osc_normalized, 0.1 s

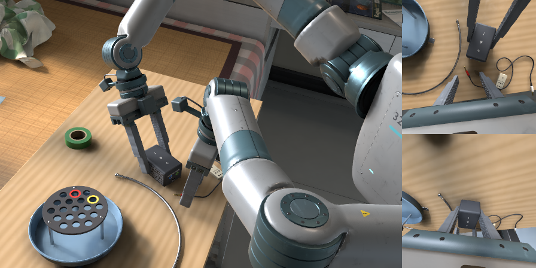R 437 -387 23, -15 48 -87, -95 -31 0, 55. L 401 -277 26, 10 -11 -99, -72 -69 0, 64. Camera 793 316 755, -43 -65 -63, -88 47 12

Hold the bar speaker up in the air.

[0.000, 0.000, 0.000, 0.000, 0.000, 0.000, 0.30, -0.005, 0.004, 0.038, 0.000, 0.000, 0.000, 0.00]
